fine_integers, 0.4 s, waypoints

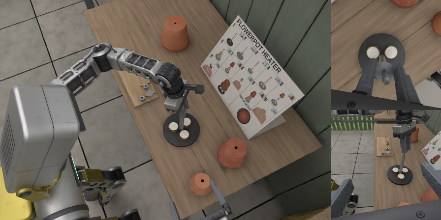R 381 -213 344, 8 93 -35, 97 1 25, 110. L 508 86 197, 19 -21 -96, -75 -67 0, 29. Base. Camera 290 -290 1079, 16 41 -90, 91 -42 -3
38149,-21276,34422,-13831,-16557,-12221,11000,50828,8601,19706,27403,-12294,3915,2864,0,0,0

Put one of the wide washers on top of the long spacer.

38149,-21269,34464,-13831,-16556,-12222,11000,50833,8608,16310,27421,-12294,3830,1875,-19,0,1
